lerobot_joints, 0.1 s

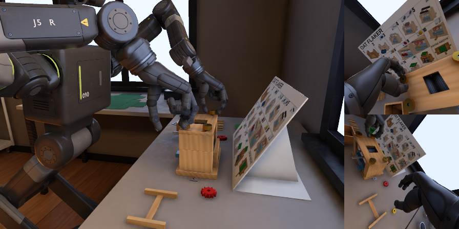R joints 137 69 -118 120 95 -57 19, 447 -245 221, 0 0 -100, 85 53 0, 40, tips 15 19 124, 24 74 125, 6 74 125, -10 40 66, -21 39 59. L joints 138 19 -132 111 80 -56 101, 508 83 169, -1 0 -100, -99 -16 1, 30, tips 15 -25 124, 24 -69 125, 7 -69 125, -10 -40 66, -22 -39 60. Torso joints 225. Base. Camera 573 -701 377, -25 93 -28, 97 25 -2
{"right_j1.pos": 136.6, "right_j2.pos": 69.1, "right_j3.pos": -118.0, "right_j4.pos": 120.0, "right_j5.pos": 95.4, "right_j6.pos": -56.8, "right_j7.pos": 19.2, "right_grip.pos": 41, "right_thumb_x.pos": 14.6, "right_thumb_y.pos": 19.4, "right_thumb_z.pos": 124.5, "right_index_x.pos": 23.7, "right_index_y.pos": 73.9, "right_index_z.pos": 125.4, "right_middle_x.pos": 6.0, "right_middle_y.pos": 73.9, "right_middle_z.pos": 124.8, "right_ring_x.pos": -9.8, "right_ring_y.pos": 40.2, "right_ring_z.pos": 66.1, "right_little_x.pos": -21.0, "right_little_y.pos": 39.1, "right_little_z.pos": 59.3, "left_j1.pos": 138.0, "left_j2.pos": 18.6, "left_j3.pos": -132.3, "left_j4.pos": 110.8, "left_j5.pos": 79.9, "left_j6.pos": -55.9, "left_j7.pos": 101.1, "left_grip.pos": 31, "left_thumb_x.pos": 15.2, "left_thumb_y.pos": -24.5, "left_thumb_z.pos": 124.3, "left_index_x.pos": 23.6, "left_index_y.pos": -68.9, "left_index_z.pos": 125.4, "left_middle_x.pos": 6.7, "left_middle_y.pos": -69.1, "left_middle_z.pos": 125.3, "left_ring_x.pos": -9.8, "left_ring_y.pos": -40.3, "left_ring_z.pos": 65.9, "left_little_x.pos": -21.6, "left_little_y.pos": -39.3, "left_little_z.pos": 59.6, "t1.pos": 224.9, "forward.pos": 0.0, "left.pos": 0.0, "turn_left.pos": 0.0}

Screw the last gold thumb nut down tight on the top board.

{"right_j1.pos": 136.3, "right_j2.pos": 69.1, "right_j3.pos": -118.1, "right_j4.pos": 120.0, "right_j5.pos": 95.2, "right_j6.pos": -56.6, "right_j7.pos": 19.3, "right_grip.pos": 41, "right_thumb_x.pos": 14.3, "right_thumb_y.pos": 19.1, "right_thumb_z.pos": 124.8, "right_index_x.pos": 23.6, "right_index_y.pos": 74.1, "right_index_z.pos": 125.4, "right_middle_x.pos": 5.5, "right_middle_y.pos": 74.2, "right_middle_z.pos": 124.7, "right_ring_x.pos": -9.9, "right_ring_y.pos": 40.2, "right_ring_z.pos": 65.9, "right_little_x.pos": -21.7, "right_little_y.pos": 38.8, "right_little_z.pos": 59.5, "left_j1.pos": 131.4, "left_j2.pos": 12.2, "left_j3.pos": -125.1, "left_j4.pos": 102.0, "left_j5.pos": 87.9, "left_j6.pos": -78.8, "left_j7.pos": 122.7, "left_grip.pos": 31, "left_thumb_x.pos": 15.2, "left_thumb_y.pos": -24.6, "left_thumb_z.pos": 124.3, "left_index_x.pos": 23.6, "left_index_y.pos": -69.0, "left_index_z.pos": 125.3, "left_middle_x.pos": 6.7, "left_middle_y.pos": -69.2, "left_middle_z.pos": 125.3, "left_ring_x.pos": -9.9, "left_ring_y.pos": -40.4, "left_ring_z.pos": 65.3, "left_little_x.pos": -21.3, "left_little_y.pos": -39.3, "left_little_z.pos": 59.7, "t1.pos": 226.1, "forward.pos": 0.0, "left.pos": 0.1, "turn_left.pos": 0.0}
